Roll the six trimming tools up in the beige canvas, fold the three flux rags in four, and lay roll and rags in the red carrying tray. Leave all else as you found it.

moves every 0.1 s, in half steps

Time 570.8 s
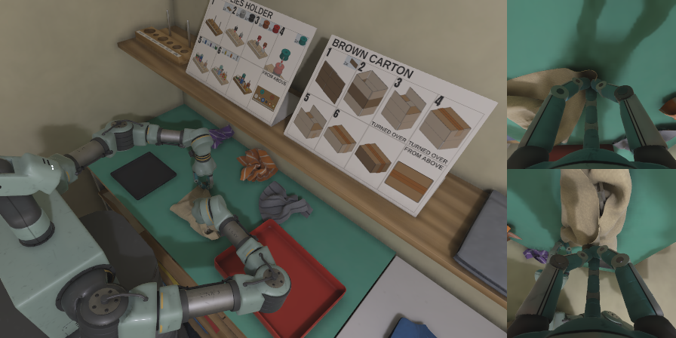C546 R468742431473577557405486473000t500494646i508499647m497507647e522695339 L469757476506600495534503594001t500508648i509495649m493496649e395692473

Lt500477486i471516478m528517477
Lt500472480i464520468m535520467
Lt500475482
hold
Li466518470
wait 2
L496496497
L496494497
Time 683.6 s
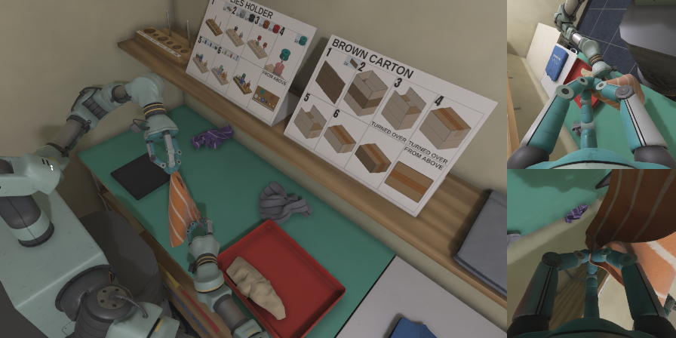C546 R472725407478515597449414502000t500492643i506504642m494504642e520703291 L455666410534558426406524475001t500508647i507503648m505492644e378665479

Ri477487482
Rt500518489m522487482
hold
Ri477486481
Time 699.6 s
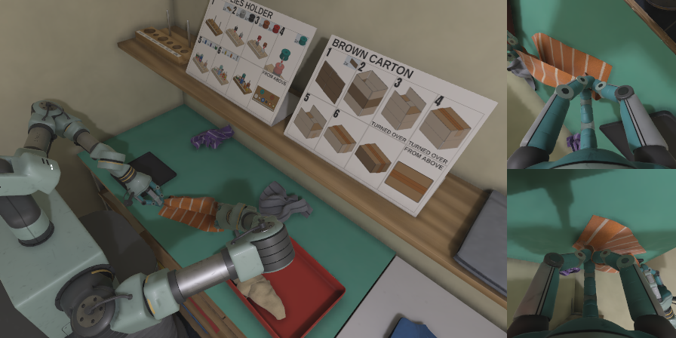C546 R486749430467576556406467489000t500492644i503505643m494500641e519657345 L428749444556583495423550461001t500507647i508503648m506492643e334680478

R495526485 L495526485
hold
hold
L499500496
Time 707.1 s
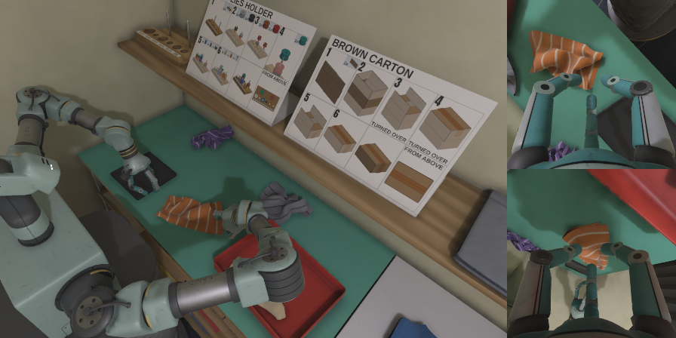C546 R492737418468582547425509434034t500475647i522513647m478513647e523655329 L421735451538589475416522450034t500525647i522487647m478487647e331666477

R507480495 L499474524482460508500
R507480495t500499500 L499474526482458507500i501500500
R507484495 L499476522485464505500
R505488497 L499480516487470503500
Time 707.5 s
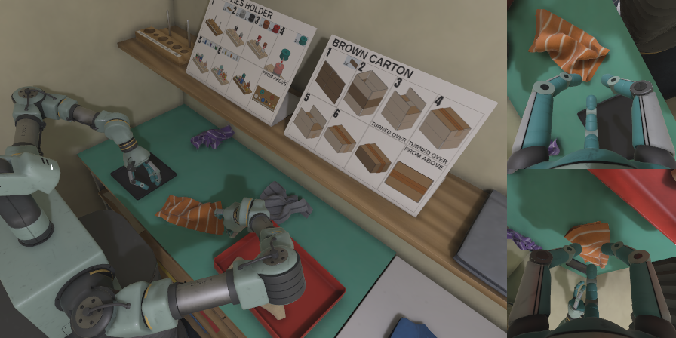C546 R493735417468582547425509434035t500474647i522513647m478513647e523654327 L421731455540588475429513430035t500525647i522487647m478487647e328666476

L498486510
R500494498 L499492504496490501500
hold
hold
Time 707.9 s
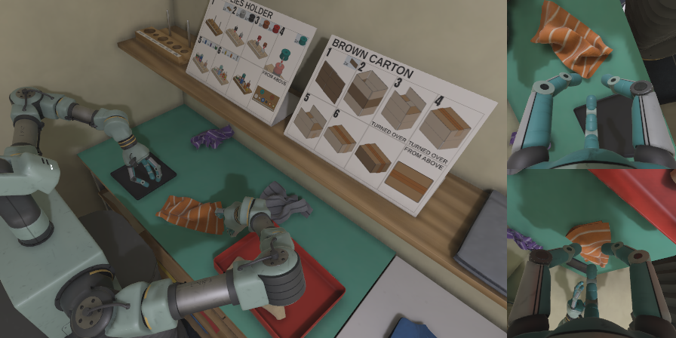C546 R494734417468582547425509434035t500474647i522513647m478513647e523654327 L421730457541588475435509424035t500525647i522487647m478487647e327666475

R498498498
hold
L509498498498498502500
L524498501495492505500
L548498504487484512500e570478519
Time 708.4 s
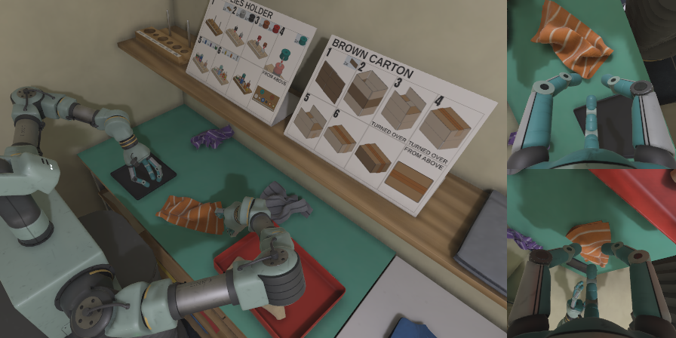C546 R493734417468582547425509434035t500474647i522513647m478513647e523654327 L422730457541588475436508423035t500525647i522487647m478487647e329666476

L572500507480476516500
L588502508476470519500
L596504508473468521500
L594504507473468521500
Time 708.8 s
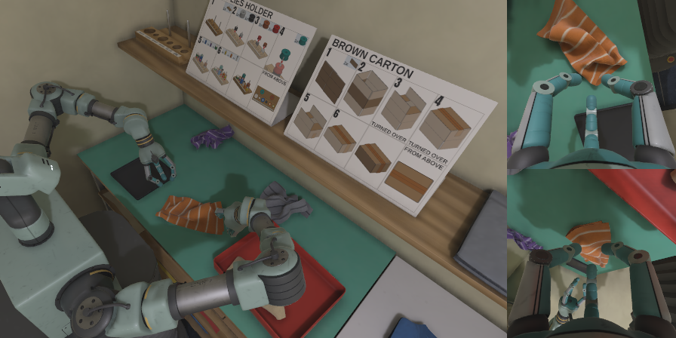C546 R494734417468582547425509434035t500474647i522513647m478513647e523654327 L435731458536588470448492415035t500525647i523487647m478487647e345663479

L593506507473470521500
L587508506476472519500
L583508503476474519500
L578510500478476518500
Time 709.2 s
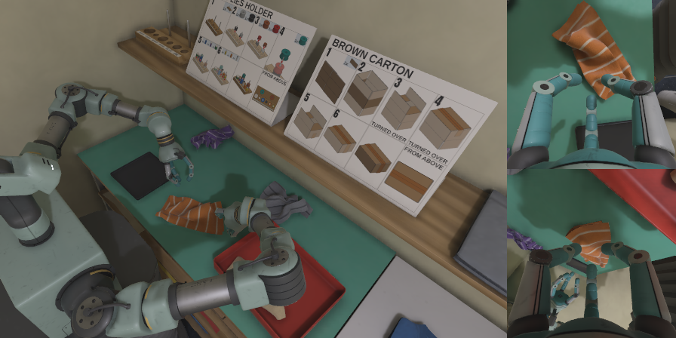C546 R494734417468582547425509434035t500474647i522513647m478513647e523654327 L449732459531587462465473410035t500525647i523487647m478487647e362664481

L574510499478478518500
L568512498480482516500
R499498496502502502500 L564512497482484517500
R499498494504504503500 L560514494484486517500
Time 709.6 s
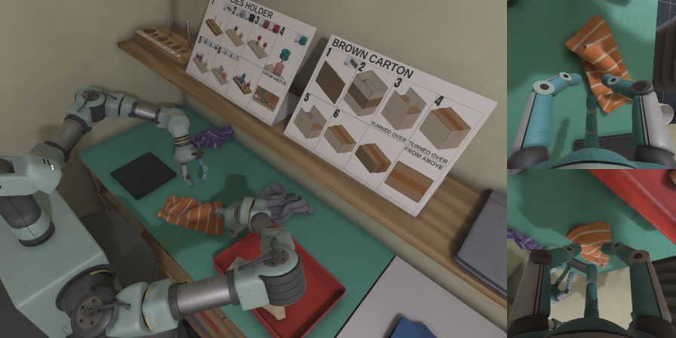C546 R494734417468582547425509434035t500474647i522513647m478513647e523654327 L461735459526585455478460411035t500525647i523487647m478487647e377667479

R499496487505508507500 L558516494486486518500
R499496484508512510500 L557520493488486520500
R501496478509518514500 L554524495490488520500
R499498475513522517500 L551526492491488523500
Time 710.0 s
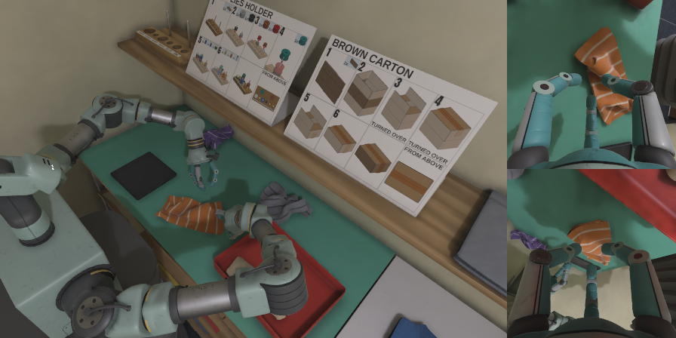C546 R494734415467579552421507439035t500474647i522513647m478513647e524656322 L470738458520584450490451413035t500525647i523487647m478487647e391670476

R500498471514524519500 L549530492493490523500
R500498469518528520500e510536435 L545530491495492523500
R501498467518530522500e509546428 L541534490497494524500
R501498467518528520500e506544432 L535530491499496522500
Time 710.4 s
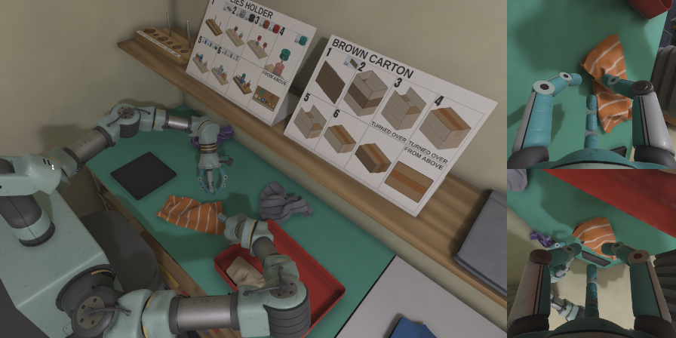C546 R495734411468570564412503452035t500474647i522513647m478513647e525660311 L478743457511585448501447415035t500525647i523487647m478487647e405674469

R497496473515524517500e504540444 L525526489500498518500
R496496481512516513500e500528461 L516516491500498512500
hold
hold
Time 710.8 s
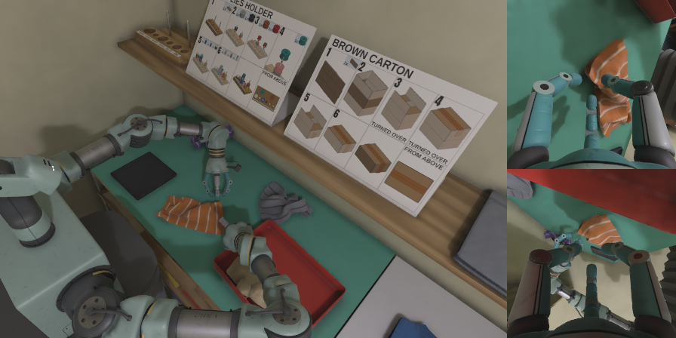C546 R495734408469562572407498462036t500474647i522513647m478513647e525665303 L482747455504585448507447415035t500525647i523487647m478487647e415678462

hold
hold
hold
hold
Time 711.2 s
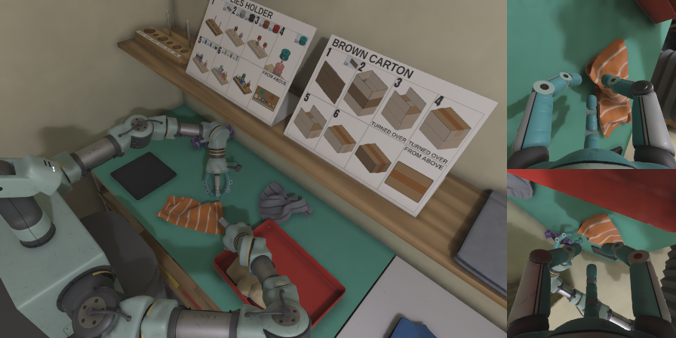C546 R495733408469562572407498462036t500474647i522513647m478513647e525665303 L482747456504585448507447415035t500525647i523487647m478487647e415679462

R496498499
L494498499
L492498500
hold
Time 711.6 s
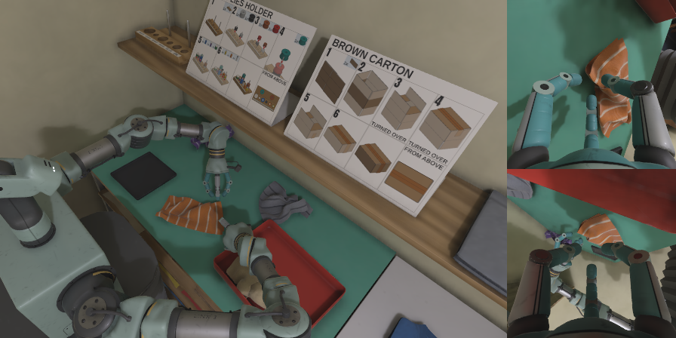C546 R495733408469562572407498462036t500474647i522513647m478513647e525665303 L482747456504585448507447415035t500525647i523487647m478487647e415679462

hold
hold
L495502495
L495506493
L496512489
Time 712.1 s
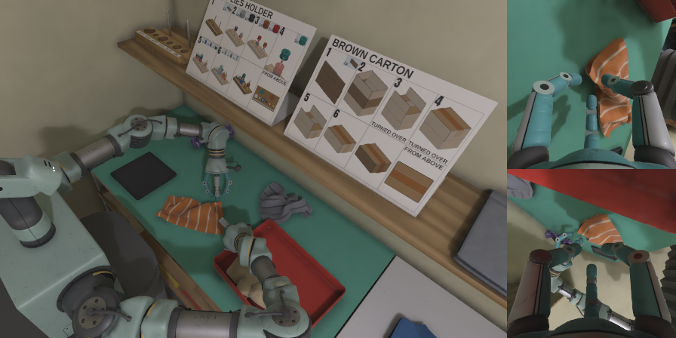C546 R495733408469562572407498462036t500474647i522513647m478513647e525665303 L481748455504585448507447415035t500525647i523487647m478487647e414679463

L497516487
L497520485
L497520483
L497522483e510512492
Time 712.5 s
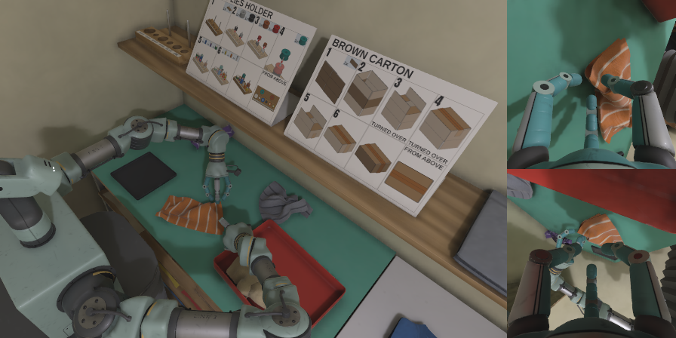C546 R495733408469562572407498462036t500474647i522513647m478513647e525665303 L482751453504585448507447415035t500525647i523487647m478487647e414680463

L495520483
L495518487
L496514489
L495508493
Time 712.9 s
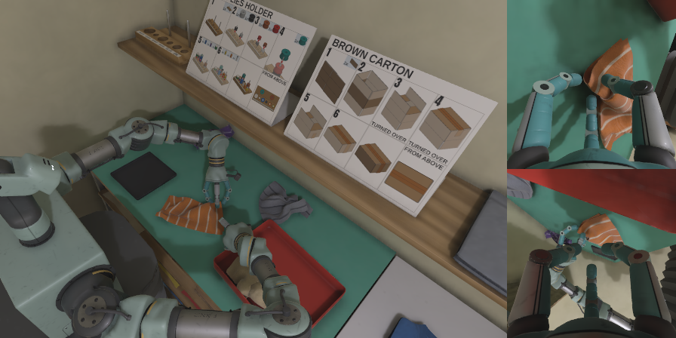C546 R495733408469562572407498462036t500474647i522513647m478513647e525665303 L481755451504585448507447415035t500525647i523487647m478487647e414681462

L497502495
hold
hold
Lt500495500i496502500m504502500
Li495502500
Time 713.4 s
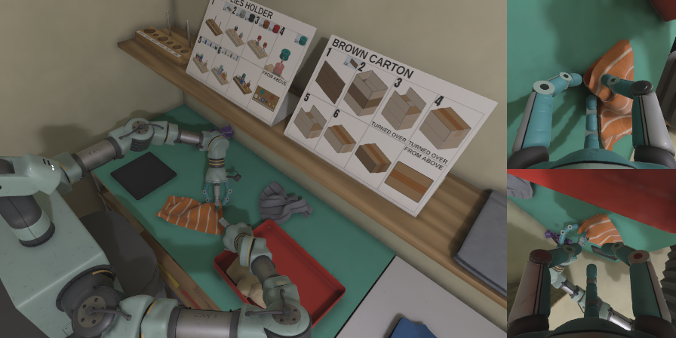C546 R495733408469562572407498462036t500474647i522513647m478513647e525665303 L482755451504585448507447415033t500524647i522488647m479487647e414682462

Lt500495500i495502500m504503500
Lt500495500i495503500m504503500
Lt500495500i495503500m504503500
Lt500495500i495503500m505502500
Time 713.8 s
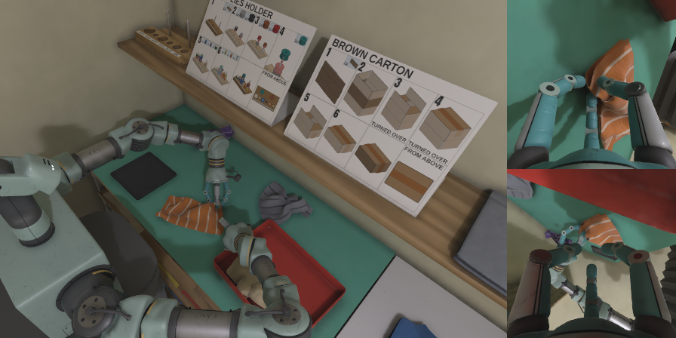C546 R495733408469562572407498462036t500474647i522513647m478513647e525665303 L482755451504585448507447415020t500517647i516491647m484491647e415682462

Lt500495500i495503500m505502500
Lt500495500i495503500m505503500
Lt500495500i495503500m505503500
Lt500495500i495503500m505503500
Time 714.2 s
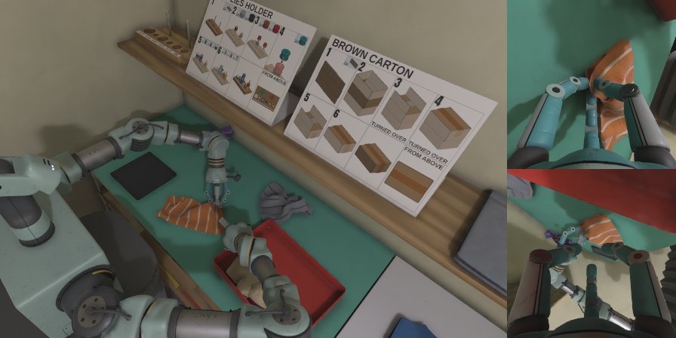C546 R495733408469562572407498462036t500474647i522513647m478513647e526665303 L482755451504585448507447415007t500511647i510494647m489494647e415682462

Lt500495500i495503500m505503500
Lt500494499i494503499m505503499
Lt500493499i493504499m506504499
Lt500497498i494504498m507504498
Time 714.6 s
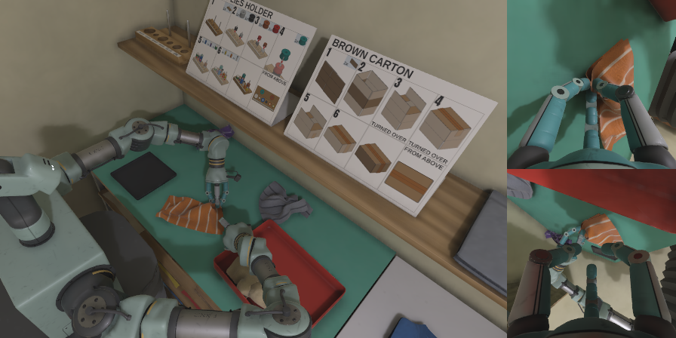C546 R495733408469562572407498462036t500474647i522513647m478513647e526665303 L482755451504585448507447415003t500509648i508495649m491495648e415682462

Lt500491495i489507493m510506494
Lt500480489i476514483m523514484
Lt500471482i467519471m533519472
Lt500469479i465521467m535520468
hold
Li466521468
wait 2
L495490493506502499500
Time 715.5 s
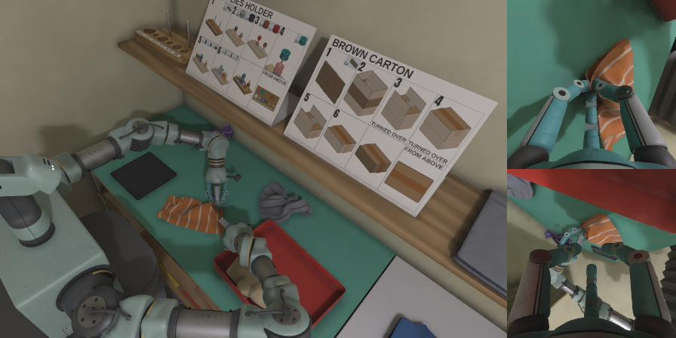C546 R495733408469562572407498462036t500474647i522513647m478513647e526665303 L482755451504585448507447415000t500508648i504494648m492495648e414682462

L493480484513504497500
L492466472522506492500
L490454461527508487500
L489448455530510486500
